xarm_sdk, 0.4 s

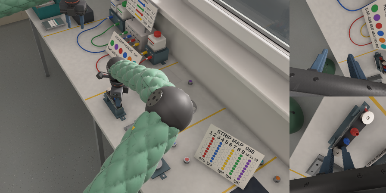R 753 150 87, 0 0 -100, 83 56 1, 21. L 839 509 281, 0 0 -100, 61 -80 0, 50. Camera 154 -476 1072, 53 42 -74, 66 -75 4
right.set_servo_cartesian([753.4, 149.7, 86.6, 179.6, -0.1, 123.8])
right.set_gripper_position(160)
left.set_servo_cartesian([838.9, 509.4, 280.6, -180.0, 0.1, 37.3])
left.set_gripper_position(384)

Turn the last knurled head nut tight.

right.set_servo_cartesian([753.8, 149.7, 86.9, 179.7, 0.0, 96.8])
right.set_gripper_position(276)
left.set_servo_cartesian([839.0, 509.8, 280.3, -179.9, 0.0, 37.3])
